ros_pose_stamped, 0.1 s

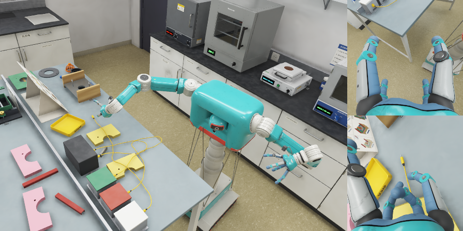R 556 -601 87, 3 -72 -70, -5 70 -72, 67, tips 0 -98 105, 15 0 123, 0 -17 79, -15 0 123. L 239 447 188, 51 -59 -62, -43 -80 40, 126, tips 0 73 123, 73 0 123, 0 -73 123, -73 0 123. Base. Camera 1316 645 1214, -61 -50 -61, -68 73 8
right_pose: {position: {x: 0.5564, y: -0.6011, z: 0.0873}, orientation: {x: -0.028, y: 0.921, z: -0.389, w: 0.004}}
right_gripper: {position: 0.0675}
right_thumb: {thumb_x: 0.0000, thumb_y: -0.0980, thumb_z: 0.1055}
right_index: {index_x: 0.0150, index_y: 0.0000, index_z: 0.1232}
right_middle: {middle_x: 0.0000, middle_y: -0.0171, middle_z: 0.0791}
right_ring: {ring_x: -0.0148, ring_y: 0.0000, ring_z: 0.1234}
left_pose: {position: {x: 0.2395, y: 0.4469, z: 0.1882}, orientation: {x: 0.890, y: -0.140, z: 0.332, w: 0.280}}
left_gripper: {position: 0.1261}
left_thumb: {thumb_x: 0.0000, thumb_y: 0.0727, thumb_z: 0.1231}
left_index: {index_x: 0.0728, index_y: 0.0000, index_z: 0.1231}
left_middle: {middle_x: 0.0000, middle_y: -0.0728, middle_z: 0.1231}
left_ring: {ring_x: -0.0728, ring_y: 0.0000, ring_z: 0.1231}
base: {forward: 0.0000, left: 0.0000, turn_left: 0.000}

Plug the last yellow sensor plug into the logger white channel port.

right_pose: {position: {x: 0.5478, y: -0.6265, z: 0.0728}, orientation: {x: 0.040, y: 0.920, z: -0.388, w: -0.025}}
right_index: {index_x: 0.0150, index_y: 0.0000, index_z: 0.1231}
right_middle: {middle_x: 0.0000, middle_y: -0.0171, middle_z: 0.0790}
right_ring: {ring_x: -0.0150, ring_y: 0.0000, ring_z: 0.1234}
left_pose: {position: {x: 0.2397, y: 0.4469, z: 0.1882}, orientation: {x: 0.890, y: -0.140, z: 0.332, w: 0.280}}
